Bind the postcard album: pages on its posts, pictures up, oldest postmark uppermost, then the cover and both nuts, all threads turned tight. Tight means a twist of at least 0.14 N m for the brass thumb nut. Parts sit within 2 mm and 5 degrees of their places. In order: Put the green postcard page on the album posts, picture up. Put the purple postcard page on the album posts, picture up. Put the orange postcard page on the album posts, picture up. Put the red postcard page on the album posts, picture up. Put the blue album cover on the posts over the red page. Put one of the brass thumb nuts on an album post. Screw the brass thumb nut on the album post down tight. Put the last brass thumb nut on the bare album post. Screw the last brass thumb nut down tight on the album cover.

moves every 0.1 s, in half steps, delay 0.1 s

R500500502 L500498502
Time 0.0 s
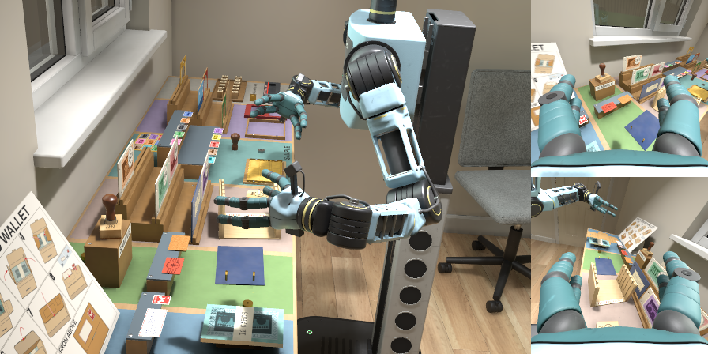C525 R516636636471507405409468526112t519434631i519566631m481566631r481434631e604641713 L498629510422511562562493579112t519566631i519434631m481434631r481566631e584643536

B500501504
B500504514
B500508527
B499511541
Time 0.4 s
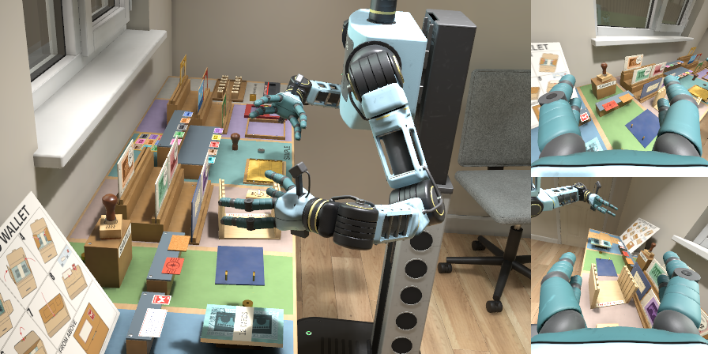C525 R516636634472507404408468524112t519434631i519566631m481566631r481434631e602641712 L499629508421511561560493580112t519566631i519434631m481434631r481566631e585643535

B499514552
B499517561
L502500500 B498519568
B498520572
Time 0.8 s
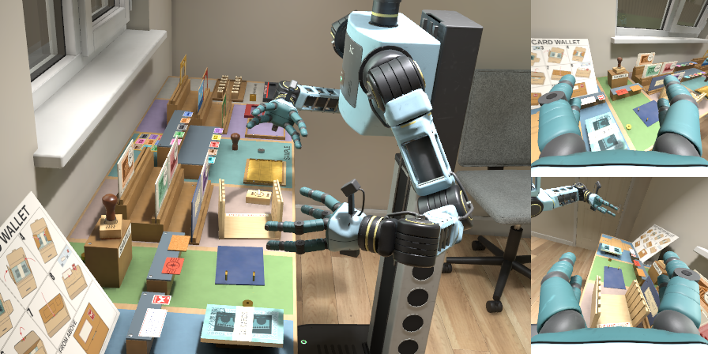C525 R515636615490507401406468507112t519434631i519566631m481566631r481434631e589641708 L521629488412511546545493589112t519566631i519434631m481434631r481566631e598643530

B498520574
B498520573
B498519568
B499517561
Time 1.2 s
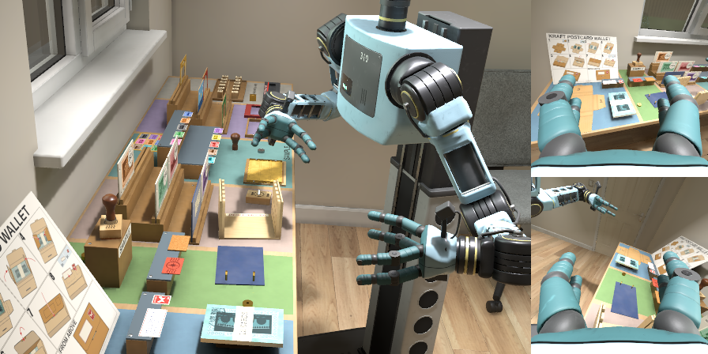C525 R518636593509507401406468489112t519434631i519566631m481566631r481434631e570641698 L549629470405511528527493596112t519566631i519434631m481434631r481566631e619643527

B499514553
R500500504 B499511542
B499508529
B500504515
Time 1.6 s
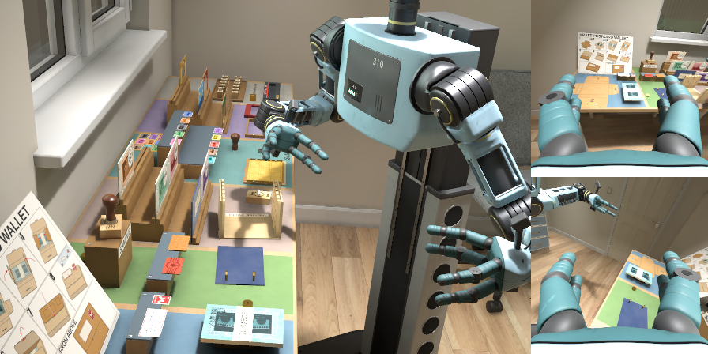C525 R524636575527507404409468472112t519434631i519566631m481566631r481434631e558641688 L576629459401511511510493599112t519566631i519434631m481434631r481566631e634643527

hold
hold
hold
hold
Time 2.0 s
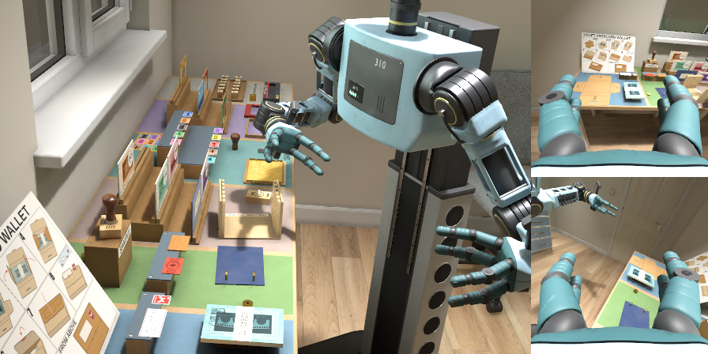C525 R525636574528507404410468471112t519434631i519566631m481566631r481434631e556641687 L579629459401511509508493599112t519566631i519434631m481434631r481566631e636643528

hold
Le508494501
Le522486502
Le536476504
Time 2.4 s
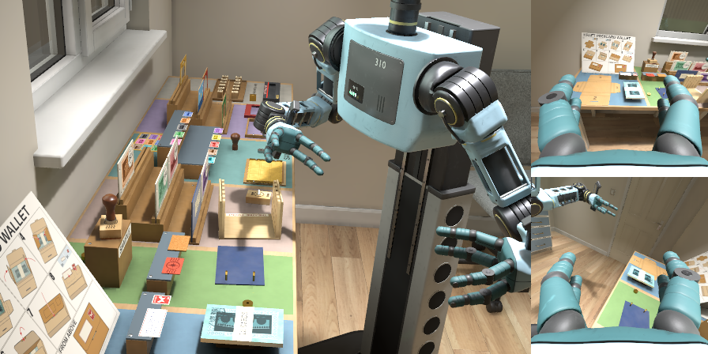C525 R525636574528507404410468471112t519434631i519566631m481566631r481434631e556641687 L579629459401511509508493599112t519566631i519434631m481434631r481566631e637643528

R496502504t500512500i500488500m500488500r500512500 L497492508503500506500e531480508
R489502505502500500500 L492476519508500517500
R483504506504500498500t500511500i500489500m500489500r500511500 L484458532515502530500
R479506506506500499500t500510499i500490499m500490499r500510499 L476440548521504543500
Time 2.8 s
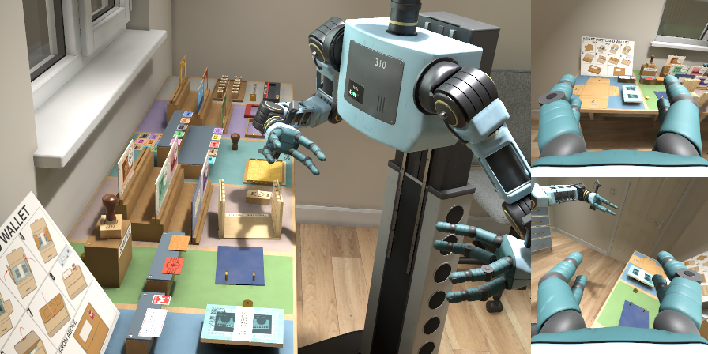C525 R524637574528508404410468471095t519445631i519556632m481556632r481444632e556641687 L578627461401505509509491599112t519566631i519434631m481434631r481566631e641640529

R477508505506498499500t500511500i500490500m500490500r500510500 L473428557528506552500
R477508507506498499500t500511500i500489500m500489500r500511500 L475422562536508556500
R475508507506498499500t500512500i500489500m500489500r500511500 L479422562540510559500
R471508509508500497500t500511500i500489500m500489500r500511500 L483424562542514557500
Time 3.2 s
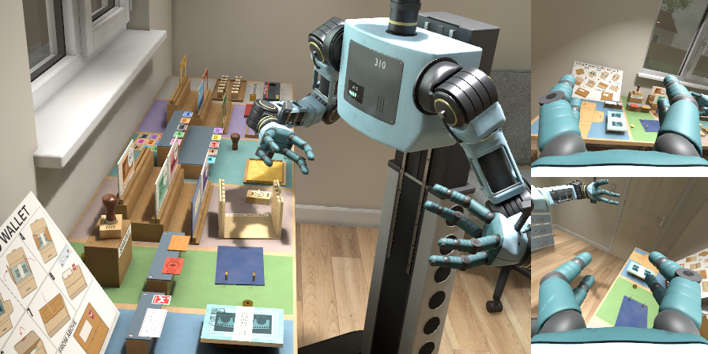C525 R521638575529511405410470469072t519457631i519545631m481545631r481455631e552641687 L574615470403476510516478596112t519566631i519434631m481434631r481566631e636645536

R467510510508500497500t500512500i500489500m500489500r500511500 L487428561544518557500
R463512510510500497500t500512500i500489500m500489500r500511500 L491434557546520554500e454514565
R463512510510498499500t500512500i500488500m500488500r500512500 L494442552548524552500e460508564
R463510510510498499500t500513500i500488500m500488500r500512500 L495452546549526548500e475500562
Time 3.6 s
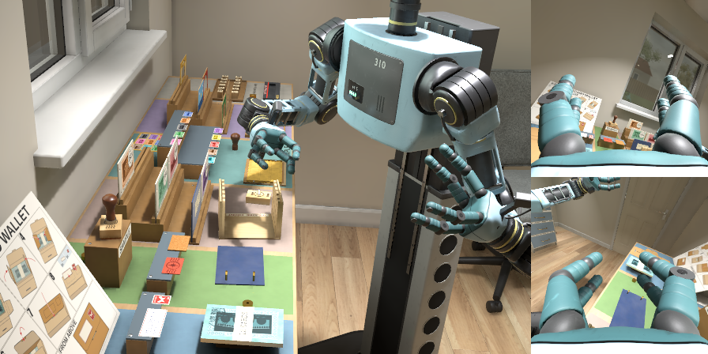C525 R515640577530515406409473467044t519472631i519532632m481532632r481468632e548642687 L572602479417445508534461586112t519566631i519434631m481434631r481566631e628649547

R462508514510500499500t500511500i500487500m500487500r500513500 L496464538549530544500e481496556
R462504516512500497500t500506500i500488500m500488500r500512500 L496474532550534540500
R462502520514502498500t500504500i500494500m500494500r500506500 L493486527550538536500
R461500522516502498500t500503499i500496499m500496499r500504499 L487498523551542532500e491490541
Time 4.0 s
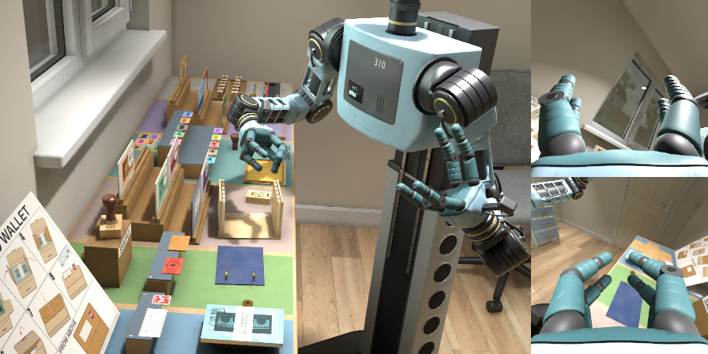C525 R509641579531521407409476465019t519484631i519518632m481518632r481482632e542641687 L572596485434425502558450565112t519566631i519434631m481434631r481566631e624649557

R461498522516502498500t500501500i500498500m500498500r500502500 L481510524549546526500e514484532
R463498522516502498500 L473518525548548522500e532480524
R463496522516502498500 L466524530547550515500e547474513
R463496522516504498500i500499500m500499500r500501500 L458528535545554511500e547474507
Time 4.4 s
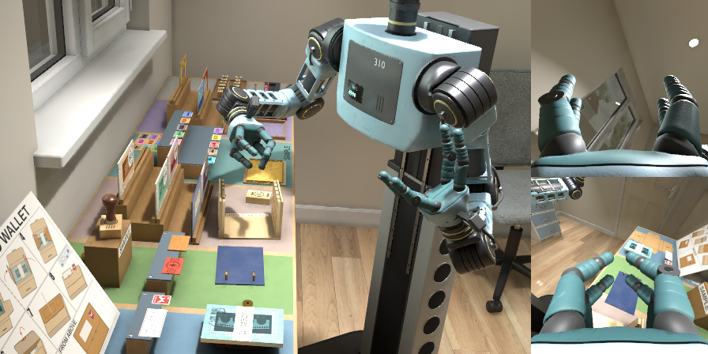C525 R502641583530529409409481464015t519485631i519516631m481516631r481484631e536639689 L568597489446416495579447531112t519566631i519434631m481434631r481566631e625646563

R463494522516506498500 L451532543543556507500e542478505
R463494524514506498500 L444534550540558503500e534482502
R463494524514506498500 L437534559538560498500
R465494524514506498500 L430534568535562492500
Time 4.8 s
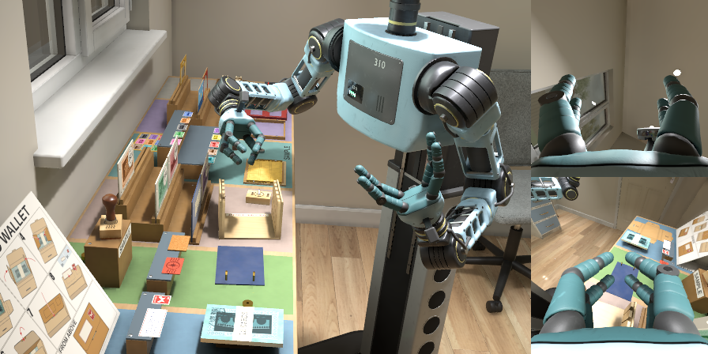C525 R497641586528536411408485465015t519485631i519515632m481515632r481485632e531636690 L561602496447415491585448496112t519566631i519434631m481434631r481566631e631643565

R463494522514506498500 L425536578530564487500
R463496522514508498500 L419536589526564483500
R463498520514508498500 L416538597521562476500
R462498518514508500500 L416536603515560474500e534494450
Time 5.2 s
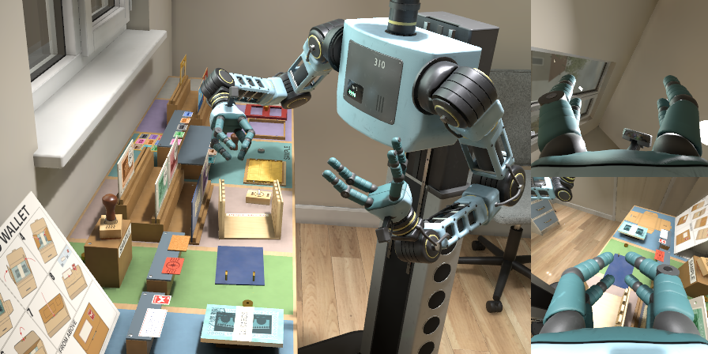C525 R489640591526544414406490467015t519485631i519515631m481515631r481485631e527634692 L547609510439421496571448452112t519566631i519434631m481434631r481566631e636641563

R462498518512508499500 L419536606510556469500
R462498518512508499500 L421536608506554466500
R462498518512510499500 L423536610500550464500
R462498518512510499500 L425536610496546463500
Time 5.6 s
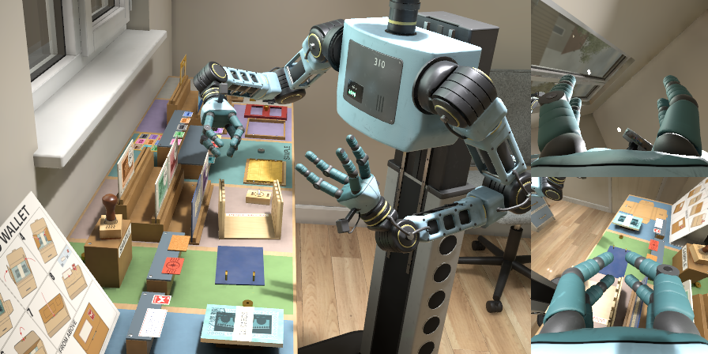C525 R484640594523549416405493470015t519485631i519515631m481515631r481485631e523631693 L534614526430429509547444432112t519566631i519434631m481434631r481566631e640640555

R460496516510510499500 L427536610490544461500
R460498516510510499500 L427538610488540460500
R460498516510510499500 L427538612487538458500
R460498516510510499500 L429538613483536458500
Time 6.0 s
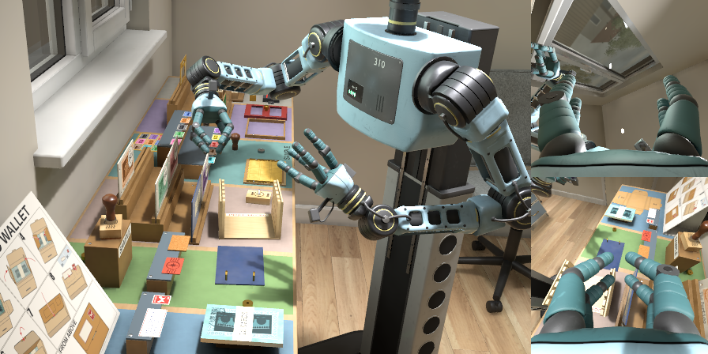C525 R476640597518555418403496476015t519485631i519515631m481515631r481485631e520628693 L520621547421448532512436425112t519566631i519434631m481434631r481566631e639643543

R460496516508510499500 L431536615479534455500
R460496516508512499500 L432536615473530455500
R464496514506512499500 L442532606471524456500
R470498513506510501500 L454528587470518462500
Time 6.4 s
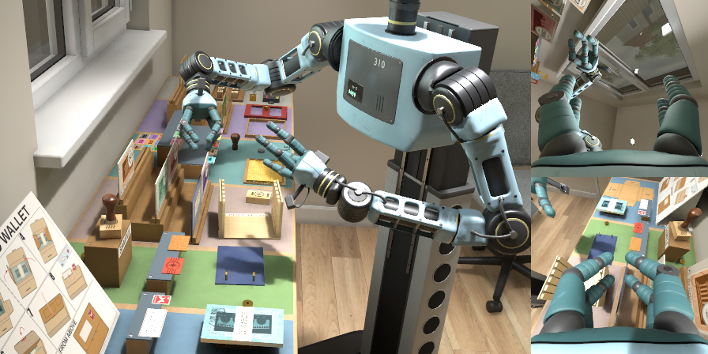C525 R469640600513559420402498482015t519485631i519515631m481515631r481485631e517626693 L508627569420472552481429432112t519566631i519434631m481434631r481566631e629647524

R477498509506508501500 L464522568472512467500
R479498510506506501500 L469522557473508469500
R475496511506508501500 L469524559466506466500
R470496513506508499500 L468526569456506461500
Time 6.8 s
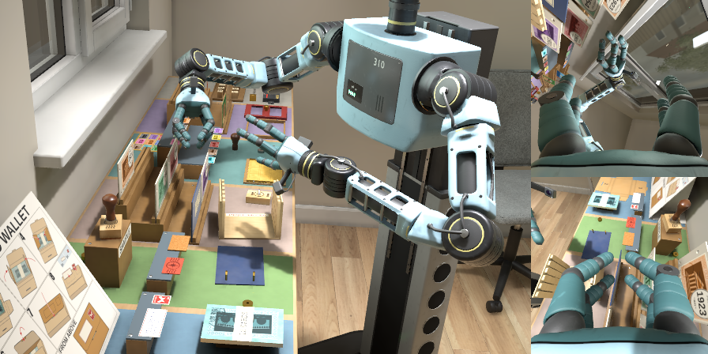C525 R464640601510561421401498486015t519485631i519515631m481515631r481485631e515624694 L502630581421491560464426442112t519566631i519434631m481434631r481566631e601638495

R468496514506510499500 L476526570447504456500
R466496514504510498500 L489528563441500453500
R468494514504512500500 L507524547437494455500
R468494512504512500500 L523518531434490458500
